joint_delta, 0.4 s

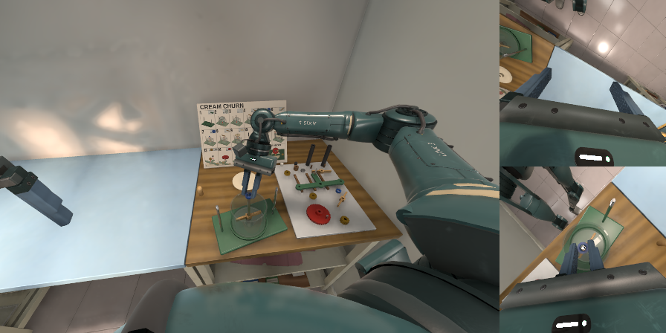R joints 86 51 -92 101 -66 82 -84, 402 -168 1025, -31 35 -88, 75 66 0, 20. L joints 113 57 -83 122 -65 105 -110, 338 214 1201, 0 0 -100, 0 100 0, 110. Torso joints 473. Base. Camera 106 -35 1409, 69 -31 -66, -42 -91 0

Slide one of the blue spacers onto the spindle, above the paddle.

R440487470476455439465481 B500500500
